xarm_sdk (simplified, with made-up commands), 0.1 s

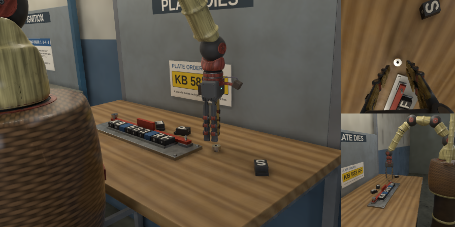R 609 215 67, -1 0 -100, -73 -69 1, 50. Base. Camera 102 -738 440, 34 90 -27, 93 -37 -6
arm.set_servo_cartesian([609.2, 214.6, 66.9, 179.6, 0.7, -46.8])
arm.set_gripper_position(324)
base.move(0.0, 0.0, 0.0)

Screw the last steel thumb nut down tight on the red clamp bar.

arm.set_servo_cartesian([612.1, 211.3, 55.1, 179.7, 0.2, -40.2])
base.move(0.1, 0.0, 0.0)
